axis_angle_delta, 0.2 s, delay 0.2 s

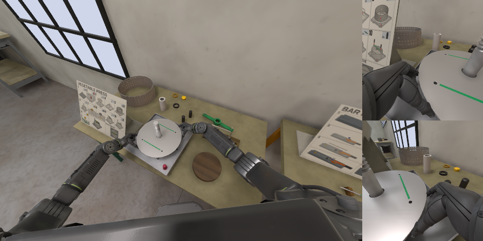R 570 -40 74, -13 63 -76, 99 14 -5, 55, tips 5 -6 104, 9 87 104, 6 37 61, -9 34 54, -18 33 49. L 533 228 73, 6 -64 -76, -99 -15 5, 55, tips 4 6 103, 9 -87 104, 5 -37 61, -8 -34 54, -18 -33 49. Base. Head -6 52. Camera 133 -6 758, 62 -6 -79, -10 -100 0

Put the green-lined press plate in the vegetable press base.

right position: 0.0 0.5 -3.1; rotation: -0.02 -0.84 0.54 0.5; gripper: 5.3; thumb: 0.8 0.0 0.1; index: 0.4 -0.2 0.1; middle: 0.0 0.0 -0.1; ring: 0.0 0.0 -0.1; little: 0.0 0.0 0.0
left position: -0.1 -0.4 -3.1; rotation: 0.30 -0.32 -0.90 0.4; gripper: 5.4; thumb: 0.8 0.0 0.1; index: 0.4 0.3 0.1; middle: 0.0 0.0 0.0; ring: 0.0 0.0 -0.1; little: 0.0 0.0 0.0
